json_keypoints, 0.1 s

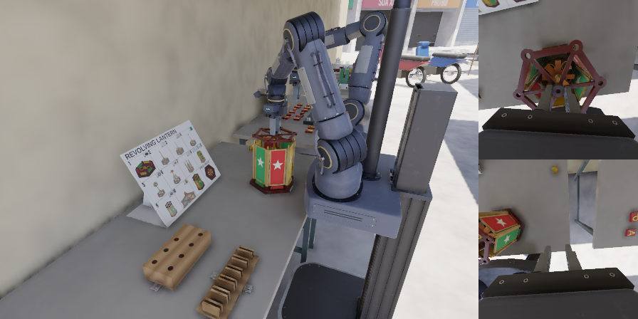R 340 -351 1148, 0 0 -100, 0 -100 0, 28. L 347 -56 1070, 1 0 -100, -23 -97 0, 24. Base. Camera 8 988 1460, 40 -81 -43, -90 -43 -2
{"right": {"points": [339.9, -350.7, 1267.7, 340.0, -327.3, 1147.6, 340.0, -375.0, 1147.8]}, "left": {"points": [345.9, -55.6, 1190.0, 341.6, -77.1, 1070.0, 351.9, -34.0, 1070.0]}, "base": [0.0, 0.0, 0.000]}

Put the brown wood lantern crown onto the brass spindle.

{"left": {"points": [345.8, -55.4, 1184.3, 344.2, -65.0, 1064.3, 348.8, -45.6, 1064.3]}, "base": [0.1, -0.1, 0.000]}
